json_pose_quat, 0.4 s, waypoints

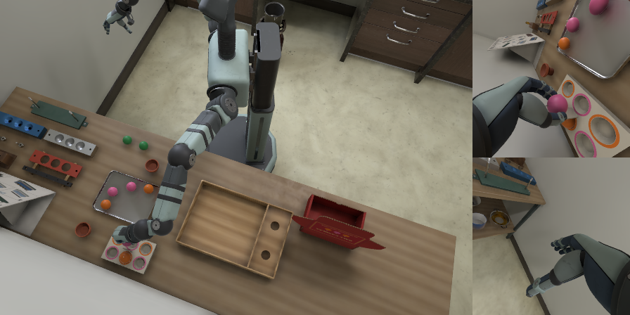R 539 -222 198, 0 0 -100, 100 1 0, 81, tips 13 -10 103, 18 89 104, 3 90 105, -11 90 102. L 426 683 91, 9 27 -96, -94 34 0, 33, tips 12 -16 104, 20 -62 105, 5 -62 105, -8 -36 47. Base. Camera 46 899 1354, -2 -40 -92, -100 1 2
{"right": {"position": [0.539, -0.222, 0.198], "rotation": [0.001, -0.704, -0.710, -0.002], "gripper": 0.081, "thumb": [0.013, -0.010, 0.103], "index": [0.018, 0.089, 0.104], "middle": [0.003, 0.090, 0.105], "ring": [-0.011, 0.090, 0.102]}, "left": {"position": [0.426, 0.683, 0.091], "rotation": [0.118, -0.569, 0.810, 0.085], "gripper": 0.033, "thumb": [0.012, -0.016, 0.104], "index": [0.020, -0.062, 0.105], "middle": [0.005, -0.062, 0.105], "ring": [-0.008, -0.036, 0.047]}, "base": [0.000, 0.000, 0.000]}

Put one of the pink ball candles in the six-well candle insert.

{"right": {"position": [0.539, -0.221, 0.199]}, "left": {"position": [0.426, 0.683, 0.067], "rotation": [0.119, -0.569, 0.809, 0.085], "gripper": 0.018, "thumb": [0.013, -0.027, 0.102], "index": [0.019, -0.057, 0.105], "middle": [0.005, -0.057, 0.104], "ring": [-0.008, -0.035, 0.047]}}
